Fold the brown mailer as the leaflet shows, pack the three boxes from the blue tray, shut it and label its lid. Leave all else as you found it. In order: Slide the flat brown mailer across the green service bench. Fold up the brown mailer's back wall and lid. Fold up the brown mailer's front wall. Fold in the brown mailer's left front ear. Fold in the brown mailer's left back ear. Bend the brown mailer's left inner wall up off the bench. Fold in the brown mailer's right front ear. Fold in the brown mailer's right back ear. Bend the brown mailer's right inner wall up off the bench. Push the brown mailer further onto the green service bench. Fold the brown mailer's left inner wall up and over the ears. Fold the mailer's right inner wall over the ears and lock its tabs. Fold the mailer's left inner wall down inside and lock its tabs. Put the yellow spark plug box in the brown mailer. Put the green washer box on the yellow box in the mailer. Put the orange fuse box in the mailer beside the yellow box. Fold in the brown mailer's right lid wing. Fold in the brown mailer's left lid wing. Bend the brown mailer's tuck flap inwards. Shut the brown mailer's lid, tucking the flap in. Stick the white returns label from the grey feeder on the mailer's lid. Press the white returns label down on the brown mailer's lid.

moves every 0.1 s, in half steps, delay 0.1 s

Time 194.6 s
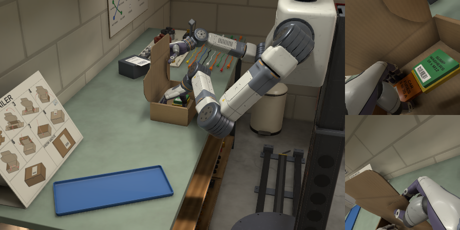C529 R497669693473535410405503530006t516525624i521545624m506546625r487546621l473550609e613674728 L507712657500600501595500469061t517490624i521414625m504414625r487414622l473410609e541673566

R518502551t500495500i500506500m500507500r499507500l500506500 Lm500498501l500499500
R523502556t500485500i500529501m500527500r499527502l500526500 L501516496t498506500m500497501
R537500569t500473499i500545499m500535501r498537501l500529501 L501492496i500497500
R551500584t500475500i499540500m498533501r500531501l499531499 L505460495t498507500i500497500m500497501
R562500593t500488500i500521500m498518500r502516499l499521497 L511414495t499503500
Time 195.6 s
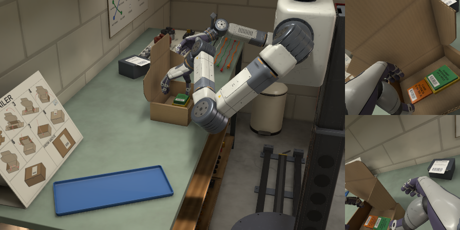C529 R527672715474560424405499532075t515501624i521592626m504592625r488593622l473594607e644661740 L508684651501599512596502473068t515495624i521412625m504412626r487411622l473410609e536668561

R587514415571498486500e559458511 L426486408563480494500
R552516406568500482500e493488512 L425492410564478493500
R509518407559502482500e421534500 L432494421558480493500
R479518412551502482500e369568481 L442496435550484495500
R465516412546502480500e332580457 L447496439547484496500
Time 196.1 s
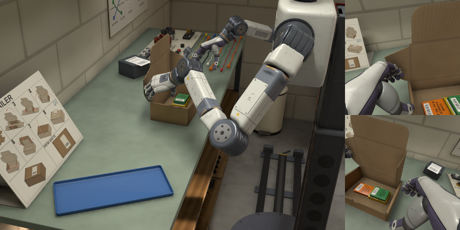C529 R538677694484593467405495531075t515502624i521592626m504592625r488593622l472594607e639663740 L492680633500581559599506491068t515495624i521412625m504412626r487411622l473410609e551670531

R460518401550502477500e306576431 L443496434550484495500
R457518391554502478500e298560406 L439496427554482494500
R468512417541500483500e354534423 L434496420559480495500
R485506460 L434496420561480494500
L454496444545484497500
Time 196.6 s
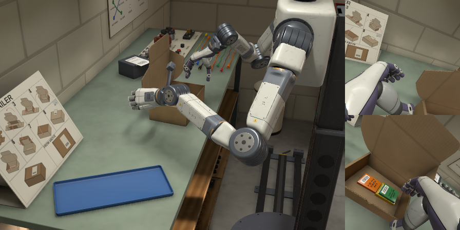C529 R531681675498600501405498532075t515502624i521592626m504592625r488593622l472594607e602675723 L476678615492546589600501508068t515495624i521412625m504412626r487411622l473410609e563668517

L482494478
L498498499504498501500
hold
hold
hold
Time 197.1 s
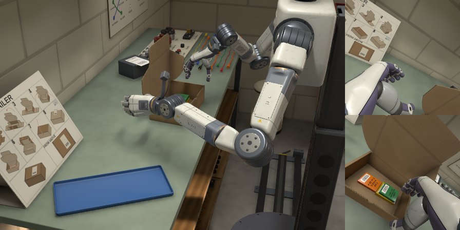C529 R531681676499600500405499531075t515502624i521592626m504592625r488593622l472594607e602675723 L473677613489537592599500512068t515495624i521412625m504412626r487411622l473410609e564668516

R502500499
R504498501
R504498499 L501500502
hold
hold
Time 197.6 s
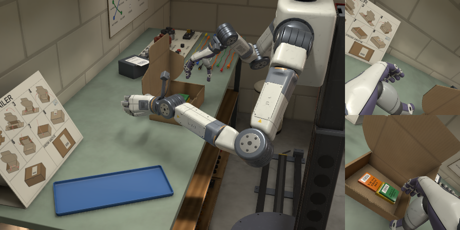C529 R532681676498600500405499531075t515502624i521592626m504592625r488593622l472594607e602675723 L473677613489538592599500512068t515495624i521412625m504412626r487411622l473410609e564668516

hold
R493502496 L499500502t500498500i500501500m500501500r500501500l500501500
R455512477500502500500 L481502513t500494500i500505500m500505500r500505500l500505500
R414526456500504500500 L459504523500502500500l500505500
R396548449502504499500 L446506531501504502500t500495500i500505500m500505500r500505500l500505500
R406572456502504499500 L442506530t500498500i500501500m500501499r500504500
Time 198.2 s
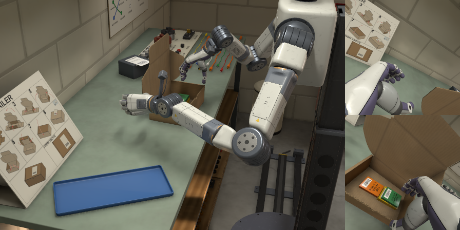C529 R521684670499600500406499533075t515502624i521592626m504592625r488593622l472594607e592676715 L469677616490537592599500511058t515490624i521417625m504416626r487416622l473415609e558668520

R440600475e497514472 L446504531501502502500t501493500i500503500m500502499
R471616493499502502500e527518491 L453502535t500497500i500502500
R492604502e537518501 L465502540498502501500t500491500i500505500m500503500
R499580502e531514500 L479502547498502501500t500502500i500501500m500501500
R501552502 L494502547
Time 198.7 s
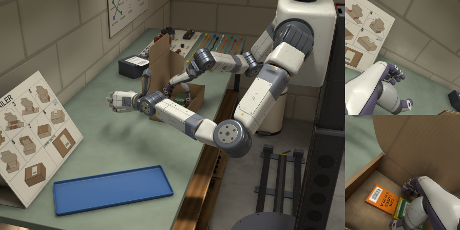C529 R510707666499600500406499535075t515502624i521592626m504592625r488593622l472594607e595680711 L457678625492538592600501508047t515483624i521421625m504420625r487419622l473417609e547667529

R501534502 L508502546t500504500
R500522500 L510500530
R502522499
R504524501
Rt500502501
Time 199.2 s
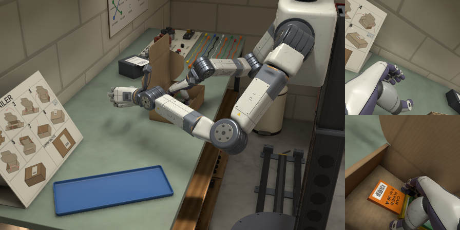C529 R510712666498600500406498535076t515500624i521592626m504592625r488593622l472594607e596680711 L458678632492538592600502508051t515486624i521420625m504419625r487419622l473417609e548670535

Rm500501501
Rt501502501
R504524501
Rt501502501 L498502501
hold
L494504502
Rt501503500
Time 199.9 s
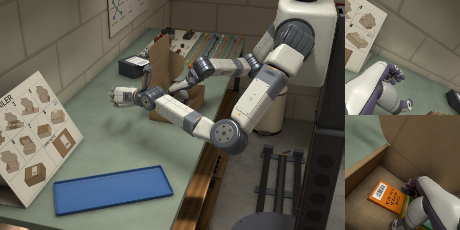C529 R510712666499600499406499535076t514501625i521592626m504592625r488593622l472594607e596680711 L458679632492538592600501508051t515486624i521420625m504419625r487419622l473417609e548671535

Rt501502500i500499500m500500501 L494504502
Rt501506500i500497500m500498500
Rt501509501i500495500
Rt501507501i500497500
Rt501505500i500501500m501499500 L509502502500496500500
Rt501504500 L532502502500488500500
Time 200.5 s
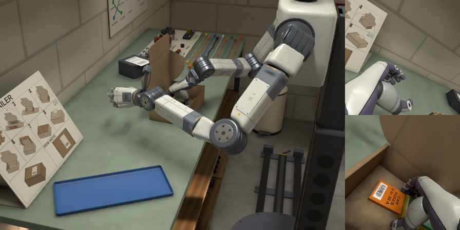C529 R510712666499600499406499534074t514501624i521588625m503592625r488593622l472594607e596680711 L458679632491538592600502509051t515486624i521420625m504419625r487419622l473417609e548671536

Rt501503500i500502500 L551504497501476502500
Rm500500501 L556502485499460504500
Ri500502500 L555502479499456504500
Rt501502501 L555504488499470504500t500501500
Ri500502500 L550504508501496502500t500502500
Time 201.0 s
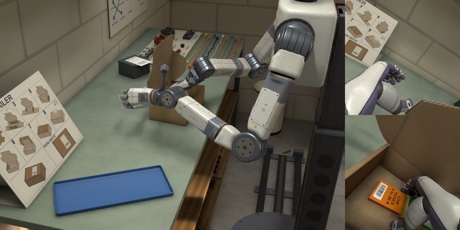C529 R510712666498600500406498534075t514501624i521590626m504592625r488593622l472594607e596680711 L470679629468538587594504533049t515484624i521420625m504419625r487419622l473417609e575689550

L541504529500526500500t501503500
L530502542501548498500t501504500e427448401
L521500542501560496500t501504500e384412380
L514498531503556495500t501504500e381396393
Rt501502500 L507498517503540495500t502505500e408410427
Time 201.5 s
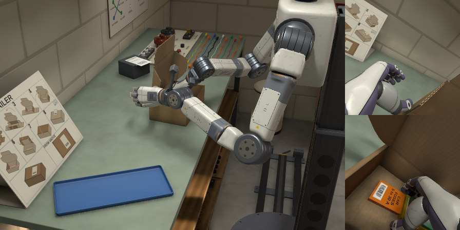C529 R509712666498600500406499534075t514501624i521591626m504591625r488593622l472594607e596680711 L480679636495537593600504504049t514484624i521420625m504419625r487419622l473417609e559675531

L503498512501526498500e433428456
L503496510501520498500t503507501e444436469
L503496510502520499500t503508501
L503498510501520498500t503508501e445430479
L500498508501520498500t503508501e452442490
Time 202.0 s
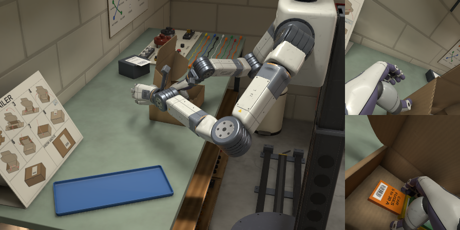C529 R509712666498600500406498535076t514500624i521591626m504591625r488593622l472594607e596680711 L482678638516535592598503482050t514485624i521420625m504419625r487419622l473417609e544658522

L497496513499524498500e472480511
L499494521499532498500e488518534
L503490528502538499500e492532550
L507486535502546499500
L507484544500554500500t503502499
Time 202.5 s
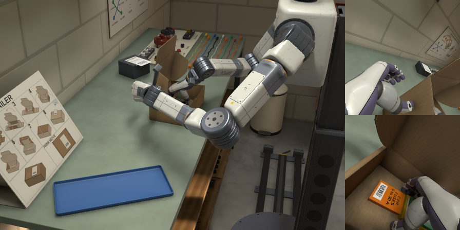C529 R509712666498600500406498534076t514500624i521591626m504591625r488593622l472594607e596680711 L483676642539534585590502457055t515490625i521420625m504419625r487419622l473417609e539659530

L505484542500548500500
L502492524500526500500t502499499
L500498508t502497500
Lt502496500
Lt502496500
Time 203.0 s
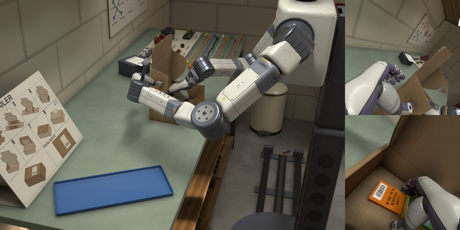C529 R509712666498600500406498534076t514500624i521591626m504591625r488593622l472594607e596680711 L485673648560534572576502435056t515491624i521420625m504419625r487419622l473417609e533659540

Lt502496500
Lt501494500i500505500m500504500r500505500l500505500
L499500504499496498500t500494501
L502496506499492498500i500505500m500504500r500505500l500505500
L503492510500486500500t500495500i500505500m500504500r500505500l500505500
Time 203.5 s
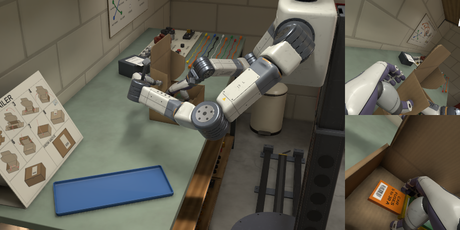C529 R509712666498600500406498535076t514500624i521591626m504591625r488593622l472594607e596680711 L486673648559534573577502437047t515486624i521425625m504423625r487423622l473421609e534659539

L503488512500480500500t501500500i500505500m500504501r500505500l500505500
L504488514500476500500i500505500m500504501r500505500l500505500
L502488516499476498500i500505500m500505500r500505500l500505500
L498492517499478498500i500505500m500506500r500505500l500505500
L498492517500480500500i500505500m500506500r500505500l500505500
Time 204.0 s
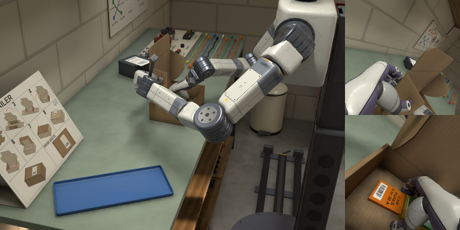C529 R510712666498600500406498535075t514501624i521591626m504591625r488593622l472594607e596680711 L486670651546534582587501451041t513486624i521432626m504429625r487431622l473429609e535657534

L497498513500484500500i500506500m500505500r500505500l500505500
L497500513500486500500i500501500m500506500r500505500l500505500e487478491
L495502514500488500500m500506500r500505500l500505500e484476494
L493502514500488500500m500506500r500505500l500504500
L493502512m500506500r500505500l499504500
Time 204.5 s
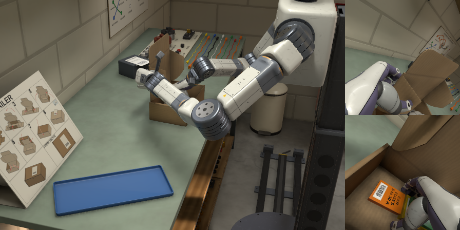C529 R510712666498600500406498534075t514501624i521591626m504591625r488593622l472594607e596681711 L486669654535534587593502462034t513486624i521435626m504438626r487439622l473436609e532652531

L490502511500496500500m500506500r500505500l499504500
L492502508m500506500r500505500l500505500
L492502508500498500500t502488499i500504499m500501499r500502500l500503500
Lt502486499i500505499
L495504503499498498500t502485499i500506499m500501499r500501500l500502500
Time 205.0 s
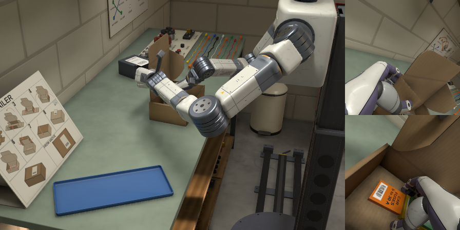C529 R510712666498600500406498535075t514500624i521591626m504591625r488593622l472594607e596681711 L484669655532534588594502465028t514483624i521437625m504444626r487445622l472442609e531651533

Li500505499m500505498r501503499l500503500
Lt500490498i500505499m500507498l500503500
L498502501t500490498i500506499m500508498r501504498l500503500
Lt500490498i500505499l500503500
Lt500490498i500505499m500507498l500503500
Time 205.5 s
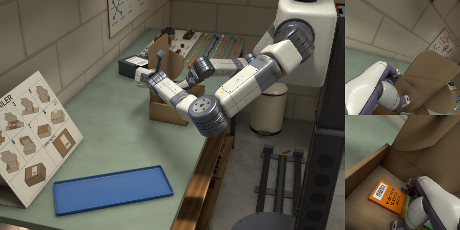C529 R510712666498600500406498534076t514500624i521591626m504591625r488593622l472594607e596681711 L485669656532534588594502465011t515472623i521445624m504447625r488447621l472446609e531651532

Lt500490498i500505499m501507498l500503500
Lt500490498i500505499m501508497r500499501l500503500
Lt501488497i500506498m501509496l500503500
Lt501486496i499507498m500510496
R505508503t501502501i500501500 Lt501484496i499508498m500510496r500501500
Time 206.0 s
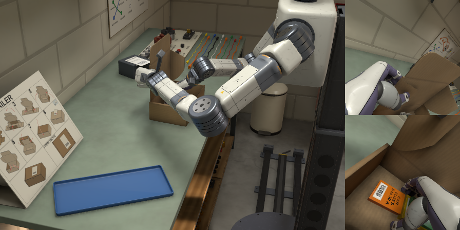C529 R510712666498600500406498534076t514500624i521591626m504591625r488593622l472594607e596681711 L484669656532534588594502466004t515469624i521450623m505450625r488447621l472450609e531651532

R506482500t501501501m500502501r500501500l500501500 Lt501482494m501511495l501501499
R514444498t501499501i500502500 Lt501480494i500509497m502511495
R523406492t500498500m500501500e481486505 Lt501478493i500510496r500501499
R532388488r500501500e470484504 L502504501t500477492i499510496
R534384487i500501500e462482496 L502508501t500480494i498507497m497509495l500499500
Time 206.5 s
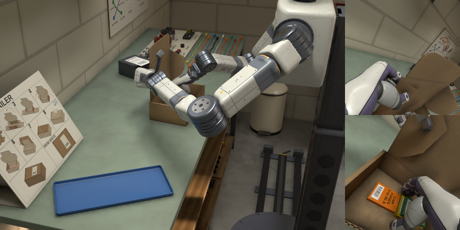C529 R513700665498600500406498535077t515500625i521593626m504593626r488593622l473593608e593679711 L484669655532534588594501466003t515470624i522451624m508452626r488449620l473451609e531651532

R524380488495500497500e451482486 L501512502i498508497m497510495r500499500
R510380489488500495500e439476479 L499516502t500478493i499510496m497511494
R496382491481502492500e424460487 Lt500476491i500511494
R486382493479502491500e406414537 L501516502t500473490i499513494m498512493
R482382496477502490500e403376571 Li499512494
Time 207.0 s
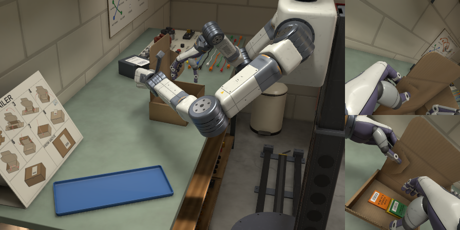C529 R517670661501600491407504536078t515500625i521594626m504593625r488594622l473593608e577669711 L484669656532534589594502466003t516469624i522451624m508452626r488448620l473450609e531651533

R483384498477502490500e417368569
R482382496475502490500e436380546 Lt498474490
R482380494475502492500e449388534
R487402497480502493500e465408524
R494448500e483450513
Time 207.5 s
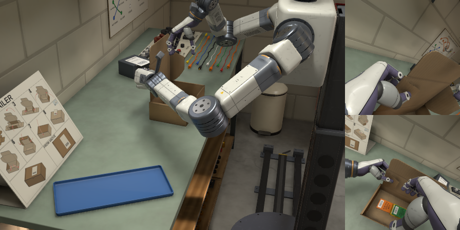C529 R513641659507596472408517535078t515500625i521594626m504593625r488594622l473593608e561640723 L484670655532534589594502466002t518469624i526452624m504452626r488448620l473450609e531651533

hold
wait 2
Lt496473489i493512494
hold
R495502503
hold
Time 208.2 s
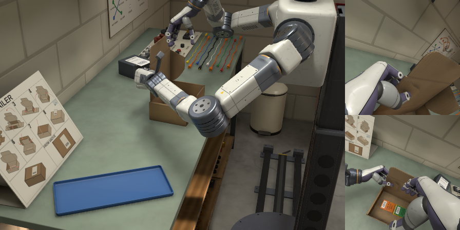C529 R513637659508595469408519535078t515500625i521594626m504593625r488594622l473593608e561638723 L484670655532534589594501466002t518470624i526452624m504452626r488448620l473450609e531651533

Lt495473489i493513493
hold
hold
Lt496474490m502513493
R485492506499500498500t500510500i500490500m500490500r500490500l500489502e499482511
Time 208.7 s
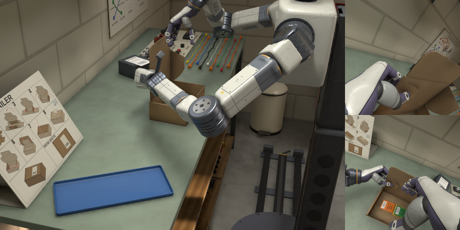C529 R512637659508595469408519535078t515500625i521594626m504593625r488594622l473593608e561638724 L484669656532534589594502466002t516469624i521451624m503452626r488448620l473450609e531651533

R457472517499500496500t500511500i500489500m500488500r500489500l500488502e491440521
R429460529498500494500t500511500i500490500m500488500r500489500l500488501e489410530
R414466535t500510500i500489500m500489500r500489500e493404529
R408484536t500509500i500496500m500495500r500495500l499501499e497424519 Lt495474490m502513492
R404496537498500501500t500502500i500495500m500495500r500495500l499498499e489454499
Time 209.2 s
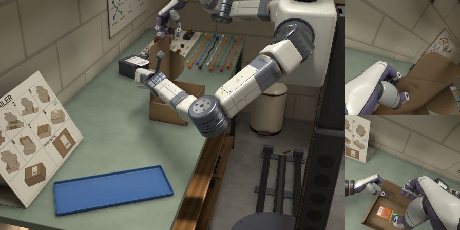C529 R497630665512594469409523534046t515516625i521578626m504577626r488578622l473579610e559620729 L484669656532534589594502466002t516469624i521451624m503452626r488448620l473450609e531651533

R404508537t500503500i500497500e486480487
R408524535t500502499i500496499l500498500
R421540529t500503500i500498500
R445558521t500501500 Lt494475490
R470568512
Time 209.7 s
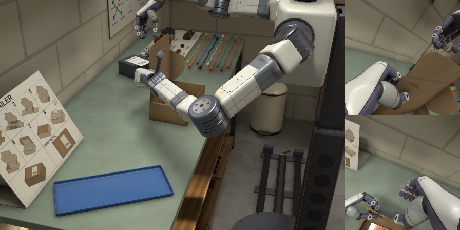C529 R477637673512594468409523534040t515519624i521575626m504574626r488576622l472578609e556619725 L484669656532534589594502466002t516469624i521451624m504452626r488448620l473450609e531651533

R487572505
R504556499499500498500
R522524490497500490500
R539500484494500485500 Lt493475490
R545500482494500483500
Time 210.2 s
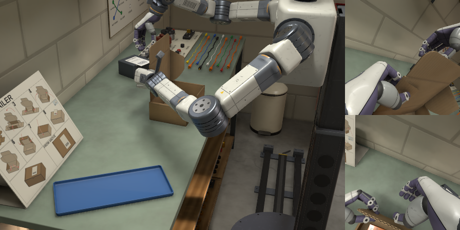C529 R480646671516593466410528534040t515519624i521574626m504574626r488576622l472578609e557625725 L484669656532534589594502466002t516469624i521452624m504452626r488448620l473450609e531651533

R547512483493500481500
R543524484492500479500
R534528489493500481500
R517522494t500494501 Lt494471489
Li499509495m501511493
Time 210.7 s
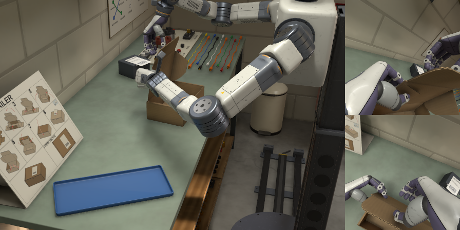C529 R490649668529588461415542532036t516523624i521574626m504574626r488576622l472578609e558628726 L485670656532534588594502465003t513473624i520456622m504453625r488448620l473448609e531651533

R500508500t498492501
Li499507496m501510494
Rt498491501 Lt497470489m500508495
Rt497490501 L488510503
L485510506i499507497m501510494
Rt497489501 L481510507
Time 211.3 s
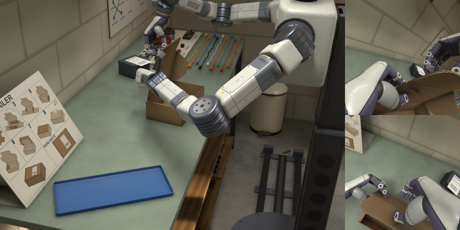C529 R490649668529587461415542532037t516522624i521574626m504574626r488576622l472578609e559628726 L485670656533534588594502465003t511473624i520456622m504453625r488448620l473448609e531652533

L481508505
Rt497489500 L479508506t499469489i500506497m499506497l499504499
Rt497489500 L479508506t500469489i501505497m498504498
Rt497488500 L477508506i501504498l499505498
L478510504t502468489m500507496l500507498
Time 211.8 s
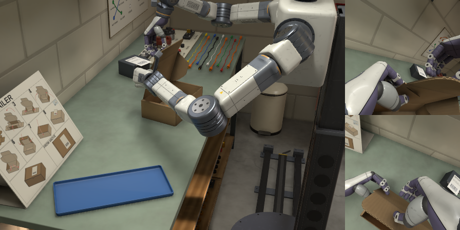C529 R490650668529588461415542532039t515521624i521574626m504574626r488576622l472578609e559628726 L482670657533534588593502464003t510474624i520457622m504453625r488447620l473445610e530653536

L480510503m501509495
Rt498489501 L482510503t503468489i499502499
Lt503467489m500507496
Rt499488501 Lt503467489m500506497l499507498
Lt504467489m500507496
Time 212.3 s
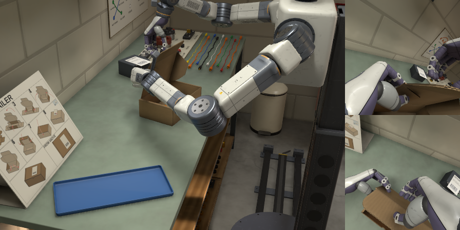C529 R490650668529588461415542532040t514519624i521574626m504574626r488576622l472578609e559628726 L480670658533534588593502464004t510475625i520458622m504454625r488448620l473446610e530653538

Lm501508495
Ll499507498
R496502499 L491510498i500501499m503509494
R490496503t500490500 L495506497l499507498
R482488501503500503500 L500506494500496500500t505466489
